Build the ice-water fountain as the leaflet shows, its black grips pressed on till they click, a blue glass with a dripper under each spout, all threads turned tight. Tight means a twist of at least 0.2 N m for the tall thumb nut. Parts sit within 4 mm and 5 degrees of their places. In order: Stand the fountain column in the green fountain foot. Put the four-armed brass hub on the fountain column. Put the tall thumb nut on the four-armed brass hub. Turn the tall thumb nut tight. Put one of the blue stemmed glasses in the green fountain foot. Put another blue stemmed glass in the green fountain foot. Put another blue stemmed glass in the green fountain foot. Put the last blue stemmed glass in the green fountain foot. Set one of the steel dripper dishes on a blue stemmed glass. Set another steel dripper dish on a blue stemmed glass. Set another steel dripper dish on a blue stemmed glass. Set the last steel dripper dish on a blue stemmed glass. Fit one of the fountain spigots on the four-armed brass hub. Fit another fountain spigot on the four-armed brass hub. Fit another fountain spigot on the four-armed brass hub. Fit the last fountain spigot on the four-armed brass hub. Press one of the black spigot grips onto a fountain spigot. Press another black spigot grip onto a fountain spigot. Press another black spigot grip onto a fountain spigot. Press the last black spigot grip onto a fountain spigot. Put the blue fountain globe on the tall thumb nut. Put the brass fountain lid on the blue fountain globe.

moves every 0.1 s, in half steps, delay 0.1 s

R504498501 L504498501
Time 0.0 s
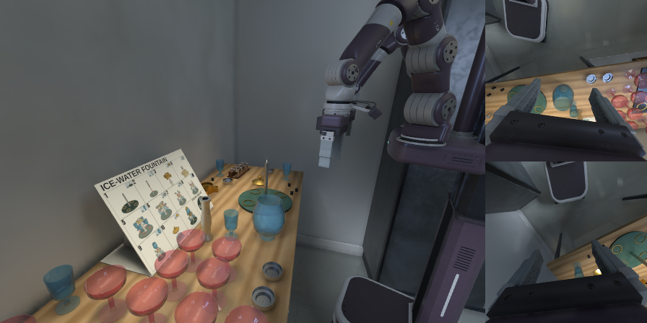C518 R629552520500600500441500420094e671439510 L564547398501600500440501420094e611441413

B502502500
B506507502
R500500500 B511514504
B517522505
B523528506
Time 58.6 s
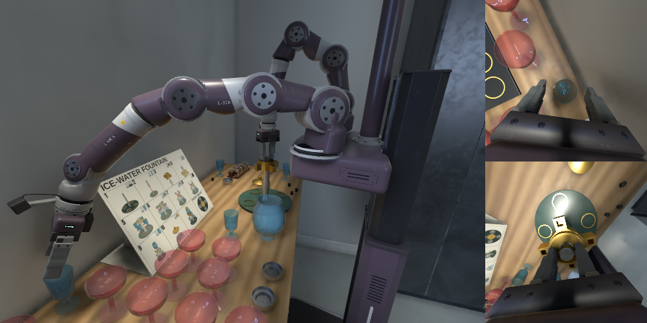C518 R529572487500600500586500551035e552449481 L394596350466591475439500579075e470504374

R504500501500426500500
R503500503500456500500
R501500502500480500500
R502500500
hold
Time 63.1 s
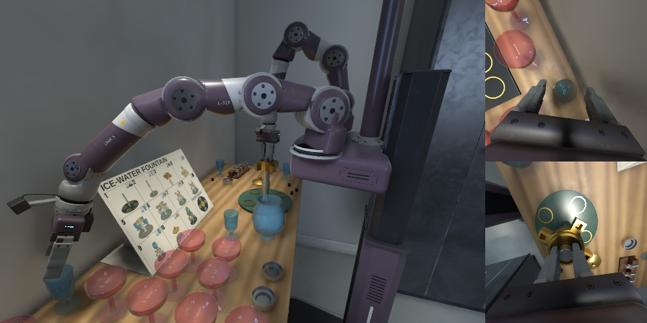C518 R529573488500600500412500548026e552450481 L394596350466591475439500579075e470504374

R502496500500608500500
R502496500500608500500
R502496500500600500500
R502496500500560500500
R502496500500520500500
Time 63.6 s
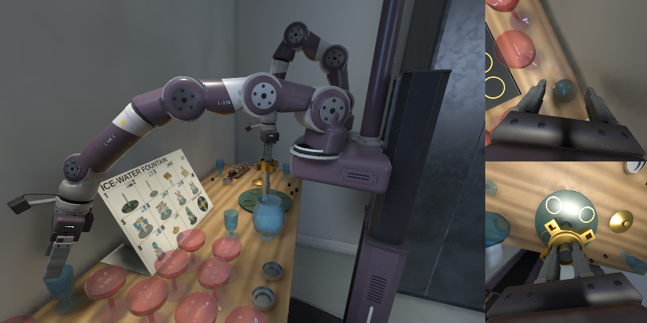C518 R529573488500600500494500600026e552450481 L394596350466591475439500579075e470504374

hold
hold
R502496500500500500510
hold
R504496501
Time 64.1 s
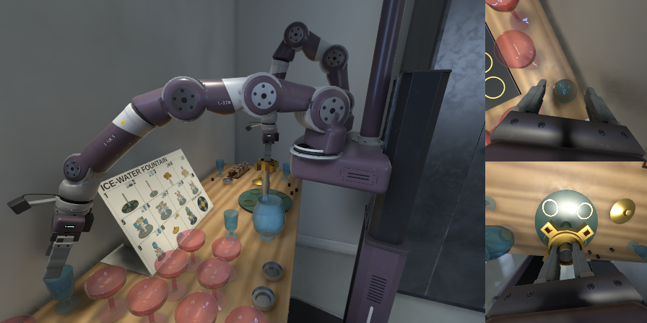C518 R529573488499600500503500600031e552450481 L394596350466591475439500579075e470504374

hold
R504500501500492500500
R504500501500454500500
R504498501500416500500
R502498500500400500500
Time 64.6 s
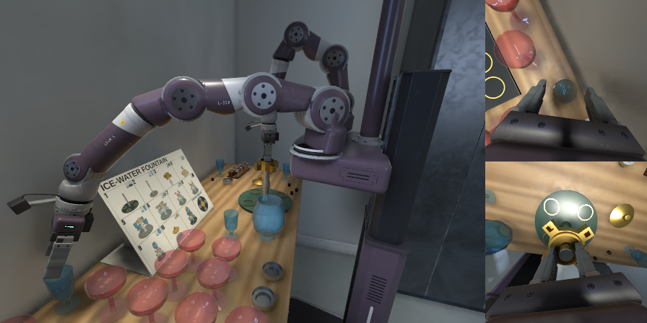C518 R529572488500600500488500599036e552450481 L394596350466591475439500579075e470504374

R502498500500396500500
R504498501500394502500
R504500501500394502500
R504500501500396500500
R502498500500396500500
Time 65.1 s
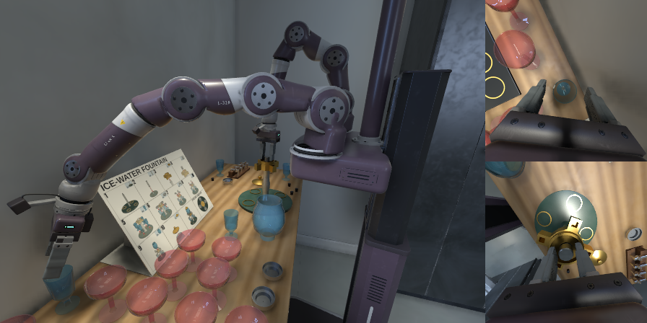C518 R529572488499600500410499544036e552449481 L394596350466591475439500579075e470504374

R502498500500396500500
R504498501500396500500
R504500501500396500500
R504500501500396500500
R502498500500394500500
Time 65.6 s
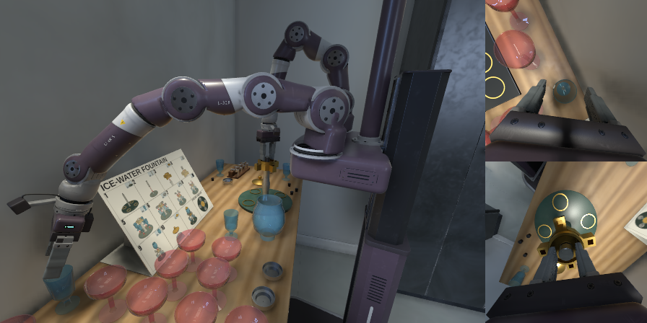C518 R529572488499600500415499448036e553450481 L394596350466591475439500579075e470504374

R502498500500394500500
R502500500500396500500
R504500501500396500500
R504498501500396500500
R502498500500396500500
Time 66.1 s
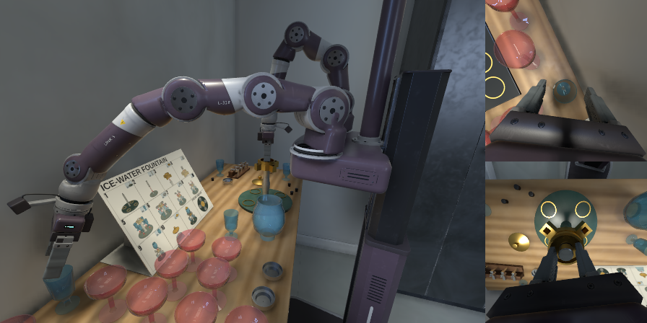C518 R529573488499600500499500400036e553450481 L394596350466591475439500579075e470504374

R502498500500396500500
R504498501500396500500
R503498503501396502500
R501500502500394502500
R502500500500394500500
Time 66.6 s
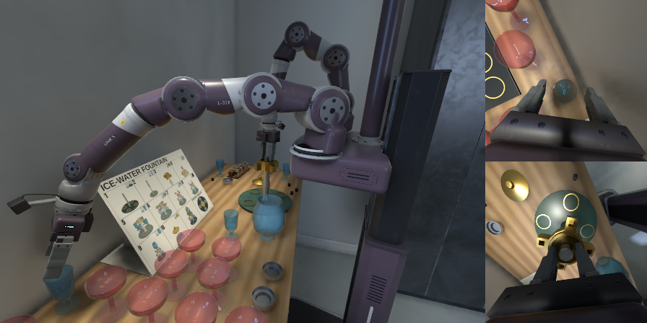C518 R529572488499600500584501445036e553450481 L394596350466591475439500579075e470504374

R502498500500396500500
R504498501500396500500
R504498501500396500500
R504500501500396502500
R502500500500400502500
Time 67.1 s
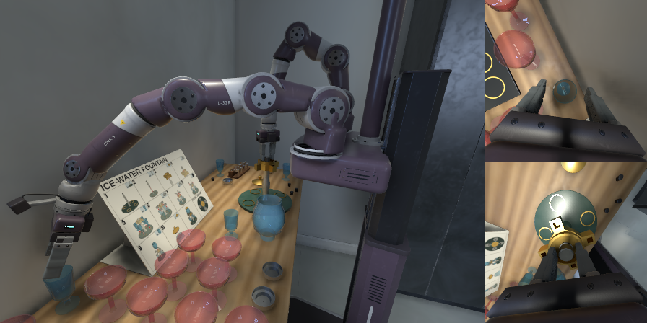C518 R529572488500600500591500542036e553450481 L394596350466591475439500579075e470504374

R502500500500426500500
R502500500500456500500
R504500501500480502500
R504498501
hold
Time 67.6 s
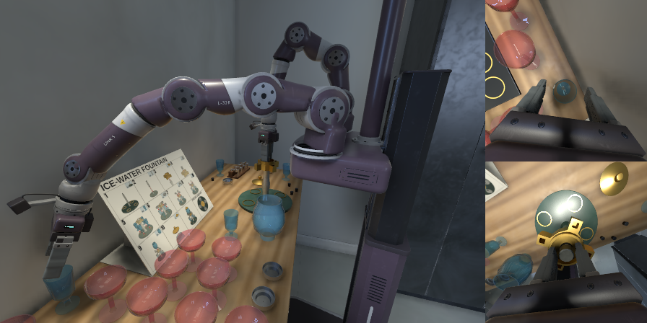C518 R529573488499600500552500585036e553450481 L394596350466591475439500579075e470504374

hold
R502498500500502500464
hold
hold
hold
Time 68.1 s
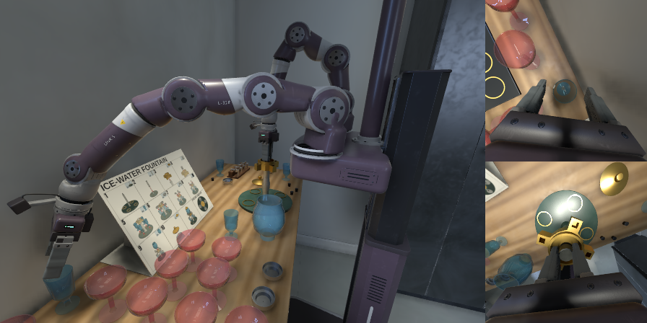C518 R529572488499600500553501585025e553450481 L394596350466591475439500579075e470504374

R502500500500506500500
R502500500500542500500
R502500500500582500500
R502500500500598500500
R502500500500602500500
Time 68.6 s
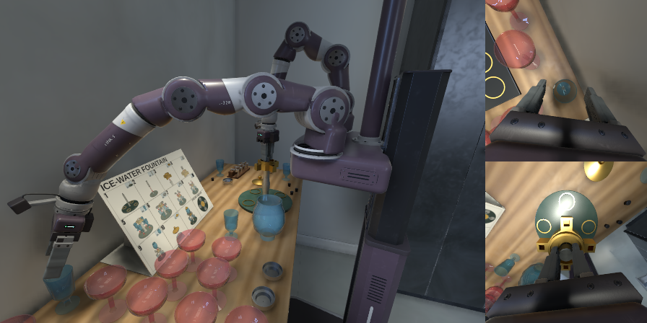C518 R529572488499600500583501556025e553450481 L394596350466591475439500579075e470504374

R502500500500602500500
R502500500500602500500
R502498500500602500500
R502498500500602500500
R502498500500602500500
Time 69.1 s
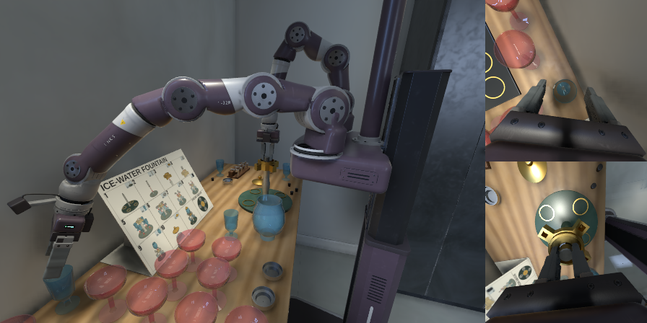C518 R529573488499600500593501463025e553450481 L394596350466591475439500579075e470504374

R502498500498602500500
R502498500498602500500
R502498500500602500500
R502498500498602500500
R502498500498600500500
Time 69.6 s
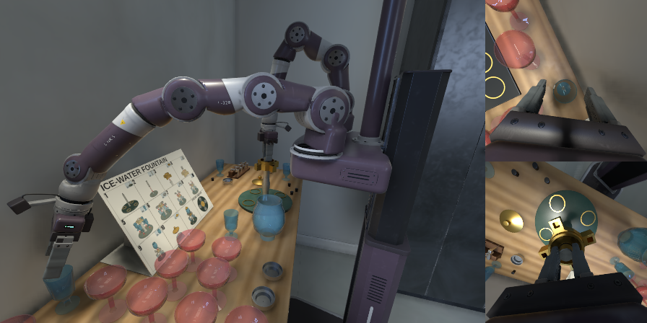C518 R529573488499600500521501402025e553450481 L394596350466591475439500579075e470504374

R502498500500600500500
R502498500500602500500
R501498502500602500500
R501498502500602500500
R501498502500602500500
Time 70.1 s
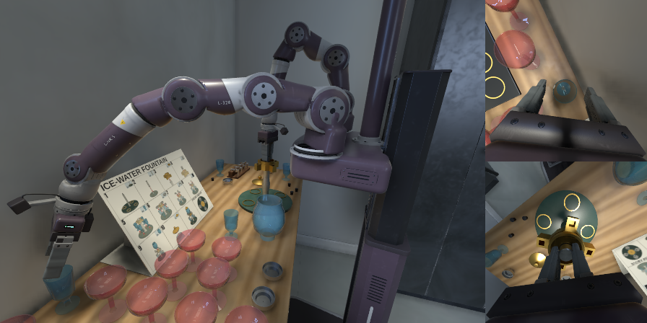C518 R529573488500600500431500428025e553450481 L394596350466591475439500579075e470504374

R501498502500600500500
R501498502500600500500
R501498502500602500500
R501498502500602500500
R501498502500594500500
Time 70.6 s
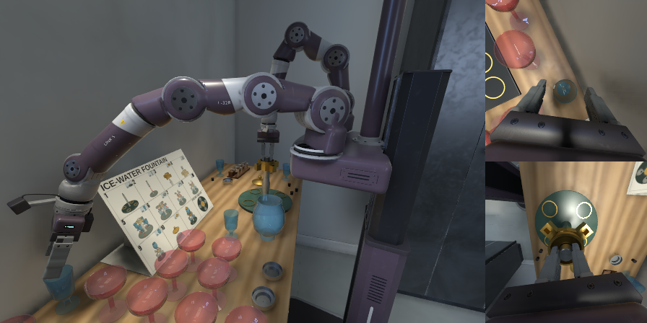C518 R529573487500600500401500517025e553450481 L394596350466591475439500579075e470504374

R501498502500558500500
R501498502500522500500
hold
R502498500
R502498500500506502500
